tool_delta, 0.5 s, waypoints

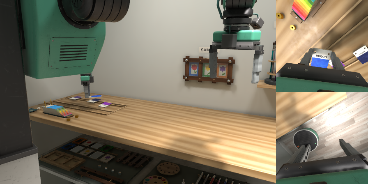R 260 103 642, 0 100 0, 66 0 -75, 110. L -312 330 1391, 4 100 -7, -7 7 100, 57. Base. Camera 424, 0 22 98, 100 1 0

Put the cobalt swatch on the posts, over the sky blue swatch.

R500500500500500500500 L697476479505498563490 B500500500
